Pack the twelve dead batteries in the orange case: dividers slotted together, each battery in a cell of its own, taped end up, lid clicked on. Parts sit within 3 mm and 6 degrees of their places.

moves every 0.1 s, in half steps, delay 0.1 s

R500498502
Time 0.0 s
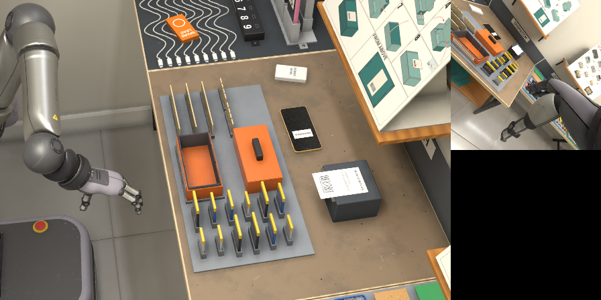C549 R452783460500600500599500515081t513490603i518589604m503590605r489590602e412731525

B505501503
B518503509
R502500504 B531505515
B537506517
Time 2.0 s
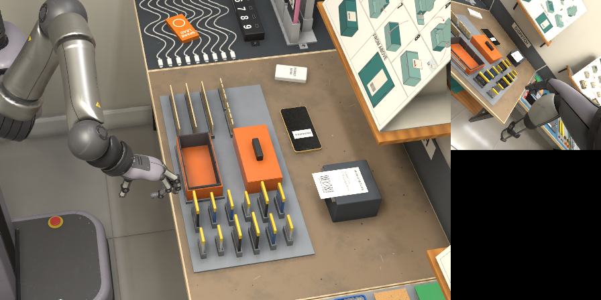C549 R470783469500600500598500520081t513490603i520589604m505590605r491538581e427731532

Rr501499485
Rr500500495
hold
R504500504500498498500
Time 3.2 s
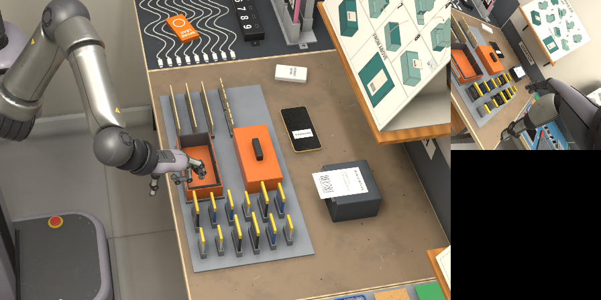C549 R486790481518598501586484548081t513489603i520589604m505590605r491534555e429732531

R601538617501448452500
R602536631503448446500
R598532645502452440500
R592528660504456434500e518514500
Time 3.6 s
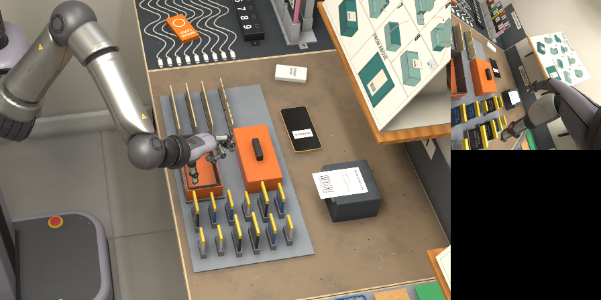C549 R504796502544589511560462570081t513489603i520589604m505590605r491534555e432734531

R585522672506464430500e518512500
R577514680510472428500e518512498
R563506682512480430500e518514500
R551500683512490432500e518516502
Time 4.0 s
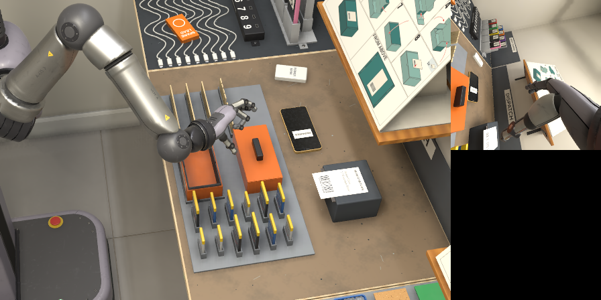C549 R517798527569569524531443576081t513489603i520589604m505590605r491534555e434736532

R535494681512502436500e516516504
R521488675510512442500e514514504
R505486670509520452500e512512506
R490484660507526462500e512512506
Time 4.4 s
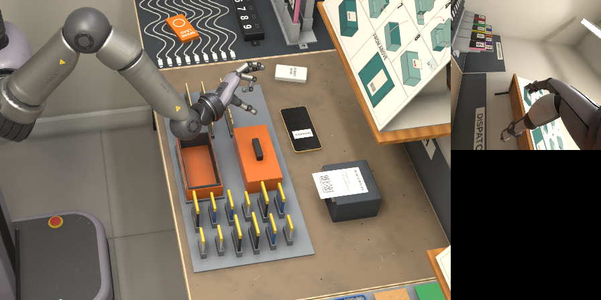C549 R524797557588538527508431572081t513489603i520589604m505590605r491534555e437739532

R476486651505532474500e512512506
R468490637502536486500e514514504
R467496619500540502500e516516502
R473506597502544518500e524524497
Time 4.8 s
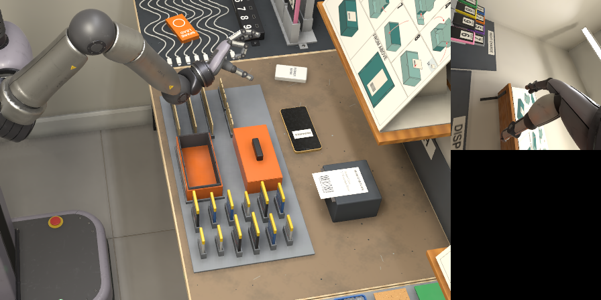C549 R521794583597525508513428568081t513489603i520589604m505590605r491534555e440741533

R484522572507548534500e530532495
R493538548511548548500e536540493
R501552530516546560500e538544491
R500562518520540567500e538546489
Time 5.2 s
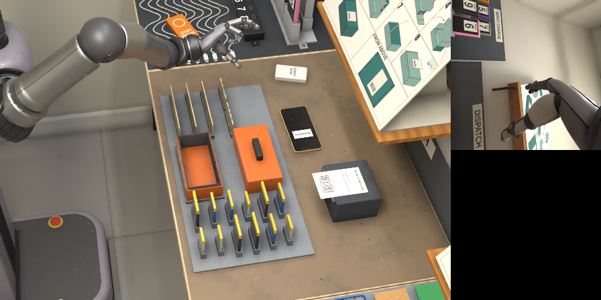C549 R519799592589543486542430558081t513489603i520589604m505590605r491534555e443745533

R496568512522536571500e538548487
R490570512524532573500e534550487
R482566514526526571500e532550487
R476562517526522569500e528548487
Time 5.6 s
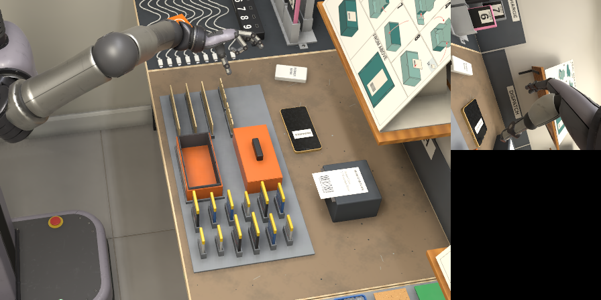C549 R518811594561576478578449538081t513489603i520589604m505590605r491534555e450753531

R473552519526516565500e524542487
R473544521526512559500e522540487
R473534523525508553500
R475526523523506545500
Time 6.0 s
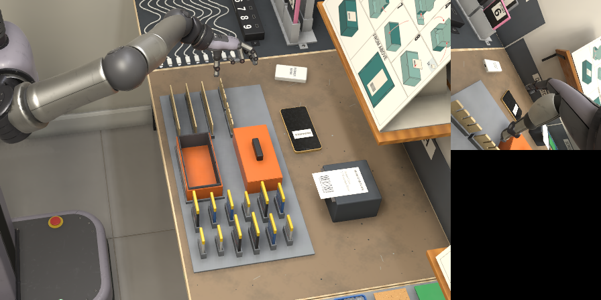C549 R512822598523597488595480523081t513489603i520589604m505590605r491534555e455762529

R477518521521504537500
R480510517517504530500
R484506512513502524500
R490502508508502516500
